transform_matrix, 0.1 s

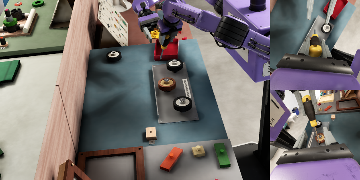R 419 -214 235, -10 93 -36, 99 9 -5, 56. L 404 -122 265, 8 -47 -88, -99 -14 -1, 35. Base. Camera 819 1413 1123, -13 -81 -57, -97 23 -10
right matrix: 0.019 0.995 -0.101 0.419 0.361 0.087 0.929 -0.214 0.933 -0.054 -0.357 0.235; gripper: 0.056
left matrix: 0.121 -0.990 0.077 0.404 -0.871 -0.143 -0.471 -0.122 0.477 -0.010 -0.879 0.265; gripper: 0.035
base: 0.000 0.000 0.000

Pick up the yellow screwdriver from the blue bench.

right matrix: 0.123 0.992 -0.025 0.423 0.494 -0.039 0.869 -0.239 0.861 -0.119 -0.495 0.223
left matrix: 0.015 -0.999 0.035 0.406 -0.921 -0.028 -0.387 -0.120 0.388 -0.027 -0.921 0.269; gripper: 0.025
